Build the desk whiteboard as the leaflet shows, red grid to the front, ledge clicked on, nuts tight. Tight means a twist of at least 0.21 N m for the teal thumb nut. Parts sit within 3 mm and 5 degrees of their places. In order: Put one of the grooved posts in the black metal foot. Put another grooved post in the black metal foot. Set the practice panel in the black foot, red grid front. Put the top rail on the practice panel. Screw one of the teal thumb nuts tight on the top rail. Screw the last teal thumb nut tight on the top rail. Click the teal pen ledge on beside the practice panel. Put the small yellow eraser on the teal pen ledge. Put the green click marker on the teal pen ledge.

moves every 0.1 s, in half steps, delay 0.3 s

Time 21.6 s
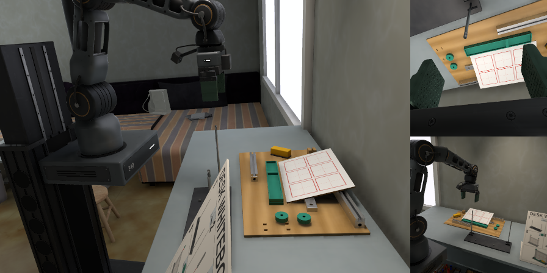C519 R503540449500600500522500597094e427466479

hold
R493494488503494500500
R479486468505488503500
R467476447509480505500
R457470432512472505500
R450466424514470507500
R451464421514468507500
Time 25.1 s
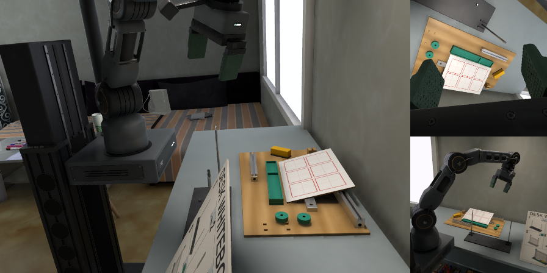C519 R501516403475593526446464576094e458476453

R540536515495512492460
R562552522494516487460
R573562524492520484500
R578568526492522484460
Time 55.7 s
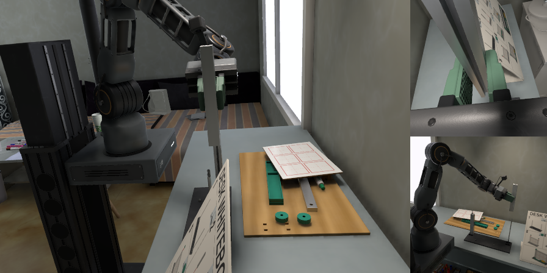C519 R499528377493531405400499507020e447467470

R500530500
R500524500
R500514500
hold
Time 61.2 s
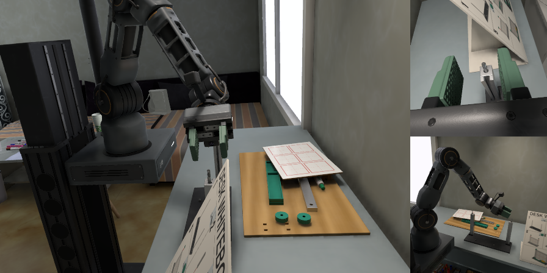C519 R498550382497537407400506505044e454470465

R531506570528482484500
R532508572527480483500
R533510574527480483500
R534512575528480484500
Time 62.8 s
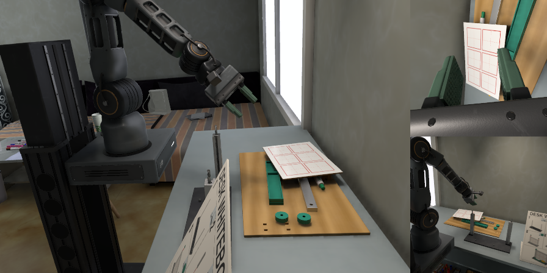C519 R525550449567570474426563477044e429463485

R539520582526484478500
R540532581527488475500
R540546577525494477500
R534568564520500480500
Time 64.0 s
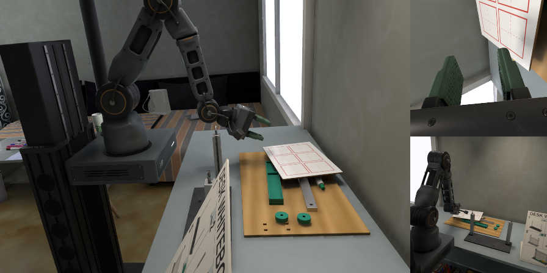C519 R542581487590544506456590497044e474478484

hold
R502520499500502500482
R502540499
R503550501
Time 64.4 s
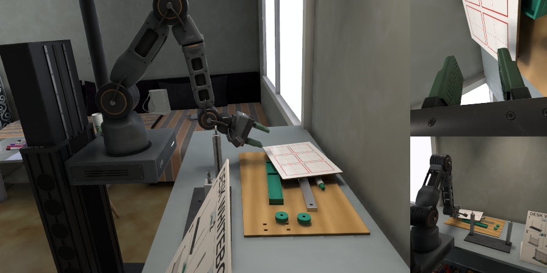C519 R542586487589545505455589497044e478481485

R503550501
R508542502
R517530501
R519518500
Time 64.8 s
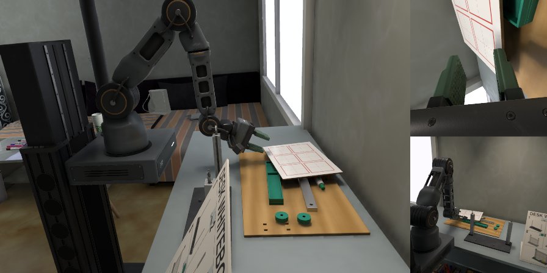C519 R542593487589545504455589498031e485486485

R520514501
R522510500
R520510501
R512506500
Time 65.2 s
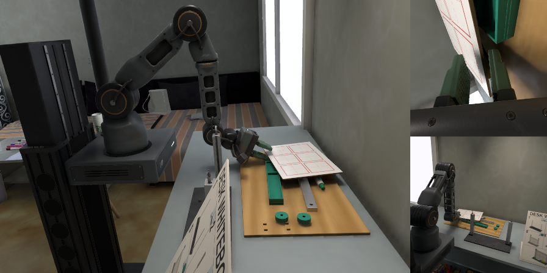C519 R545600487589545504455589498026e491493485

hold
hold
R500500500500500500474
hold
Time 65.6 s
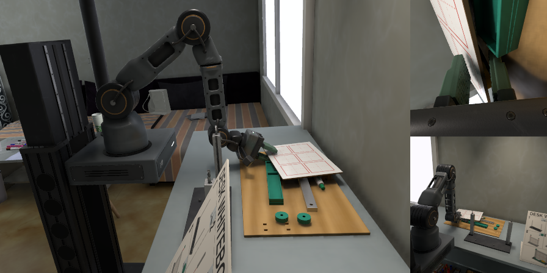C519 R549602488589545504455589498026e492496485

hold
hold
hold
hold
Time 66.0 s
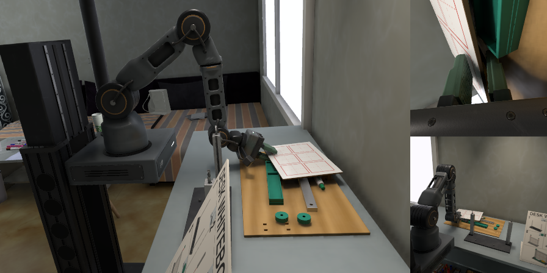C519 R549602487589545504455589498017e493496485

hold
hold
R500488500
R503466501
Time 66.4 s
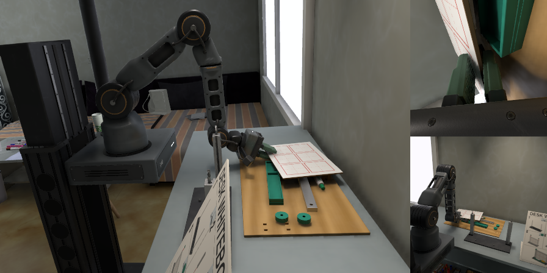C519 R549601488591542504458591498014e493496485

R507448500
R512438500
R514432500
R512430500498500508500
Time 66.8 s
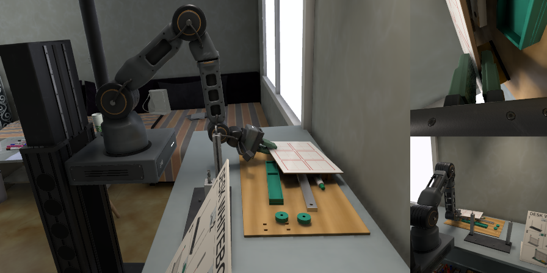C519 R550596488591542504458591498010e490492485

R498424497500502507500
R490412488503504505500
R494416468511514502500
R505426449519522500500
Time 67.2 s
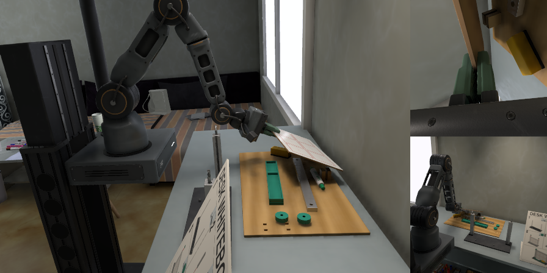C519 R552580487589545504455589498004e478481485

R510440441522526500500
R509448440523528502500
R504454440524528504500
R503458441524528504500
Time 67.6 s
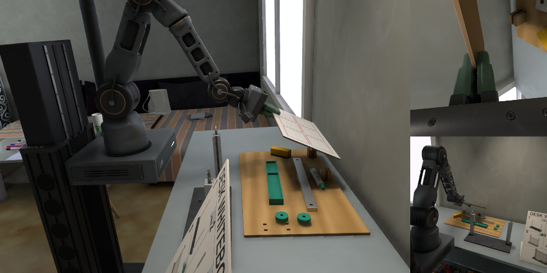C519 R552564479589546498454588513004e462470484

R499460443523528502500
R495462444523526502500
R492464443523528502500
R490464444521528503500
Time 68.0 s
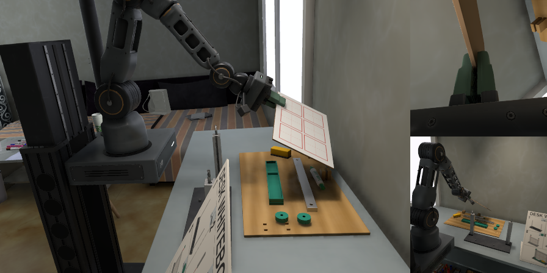C519 R553554466585551488457582539004e453467482

R488466448521528503500
R485468448521528503500
R481470448523528502500
R479470449523528502500
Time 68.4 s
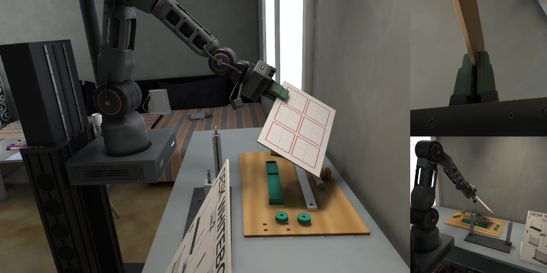C519 R551546454581556480465572560004e447466481

R478472450521526503500
R479472452521528503500
R475474454521530503500
R474476455520530501500
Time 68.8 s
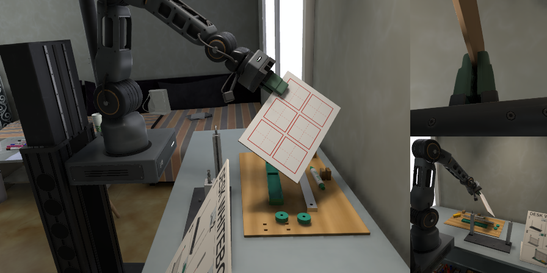C519 R547540444574562474479558578004e442465481

R472476456520530501500
R470478457521528503500
R470478460520528501500
R469478463520530501500
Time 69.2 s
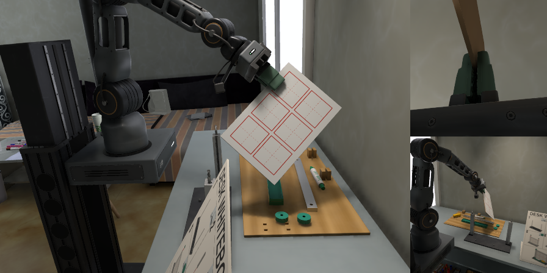C519 R541534434566568469496544590004e439464481

R467478464519530504500
R468482466519530504500
R467484467520530501500
R465484468520530501500
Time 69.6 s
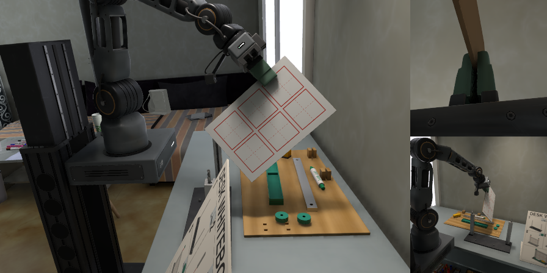C519 R535529425558575467517529594004e436464481

R464484471519530504500
R466484472519530504500
R466486472518530503500
R465486475518530503500
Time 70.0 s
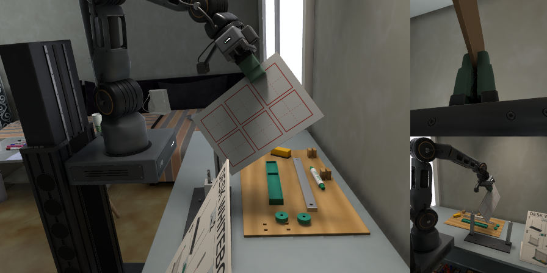C519 R527526418548581467538515591004e435464481

R464486478518530505500
R464488478518532505500
R464488478517532504500
R463488479518530503500
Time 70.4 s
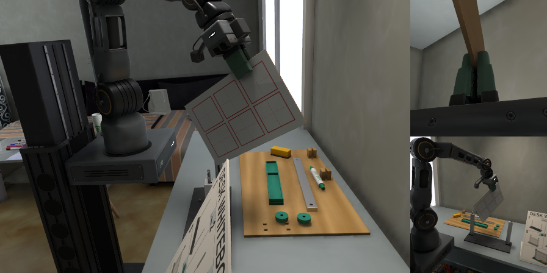C519 R519523412539587469558503582004e435464480

R462490482519530504500
R464490481518532505500
R465490482516532506500
R463492483517530508500
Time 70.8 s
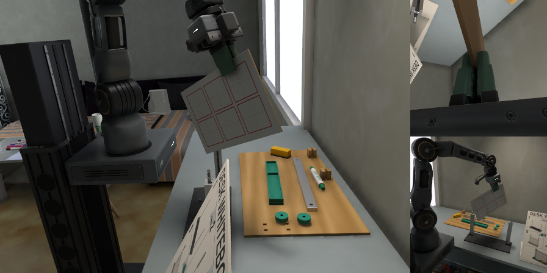C519 R511520408529592474575495566004e435464479

R464492485519530507500
R467494486516530506500
R478496492509518503500
hold
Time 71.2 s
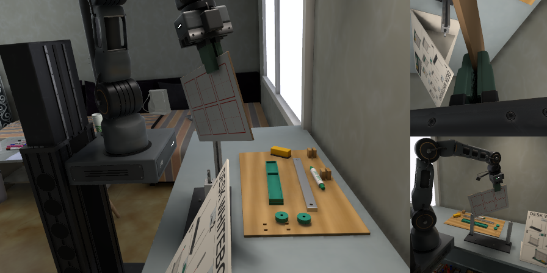C519 R503518404519596481589492545004e437464477

hold
hold
R487496494507514503500
R472494490516526506500
R465496487519530507500
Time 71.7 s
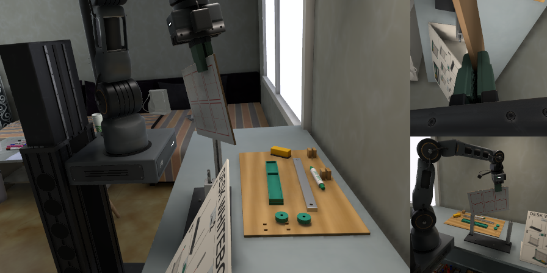C519 R499518402515598485594491534004e437464475

R465498487517530508500
R468502487516530511500
R471506485519530511500
R477508486515524509500
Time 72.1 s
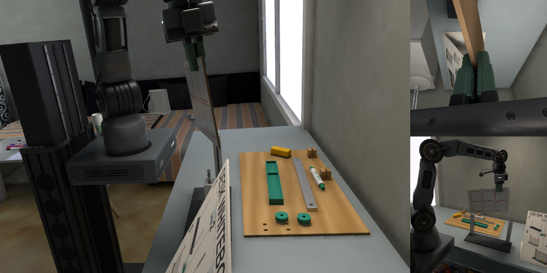C519 R495517400510599492598492518004e439465472

R484506489512518507500
R491502497
R497502499503502501500
R500500500
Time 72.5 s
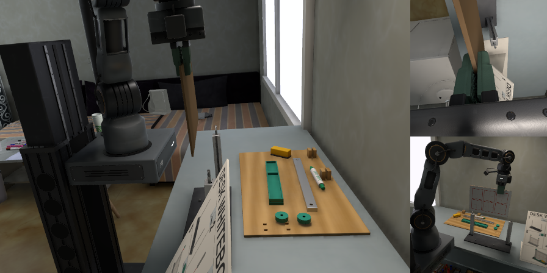C519 R488518397502600503600498496004e441466467

hold
R504500500
R518506495
R535512487
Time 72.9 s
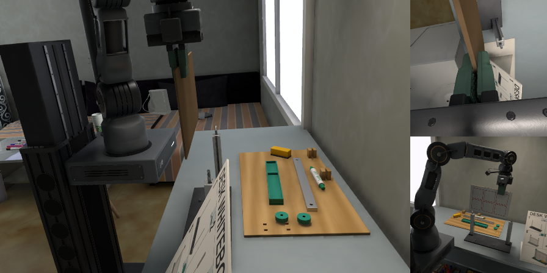C519 R487519397500600506600500492004e441467466

R546520482
R544524484
R531524489500500500500
R514522496
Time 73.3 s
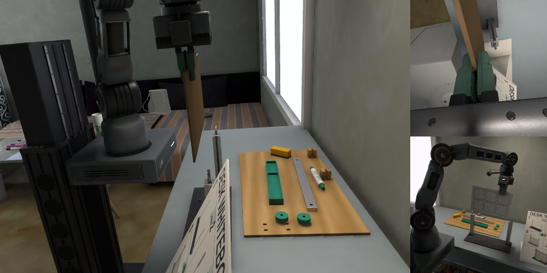C519 R492521395500600506600500492004e444468463

R504514500
hold
hold
hold
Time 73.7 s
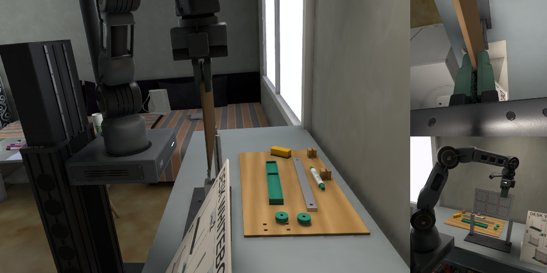C519 R498526393500600506600500492004e448470459

R497502499
R497508499
R498512501
R500512500
R500508496
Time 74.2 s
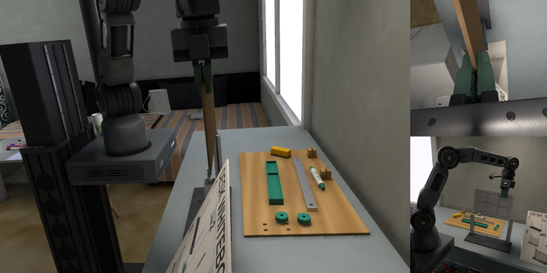C519 R498526393500600506600500492004e448470459

R500504493
R500502496498502501500
R499502503496500500500
R500500507
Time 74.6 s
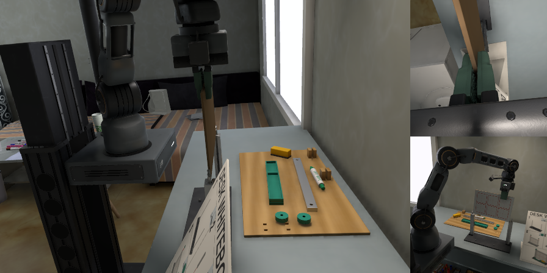C519 R498529393500600506600500492004e448471458

R500500504497500499500
R502500503
R500500504498502501500
R500502504
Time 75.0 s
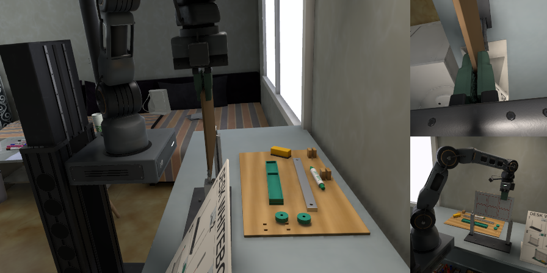C519 R498529393500600504600500492004e448470459

R500504504498500501500
R500512504
R500516504
R499512503500500500500
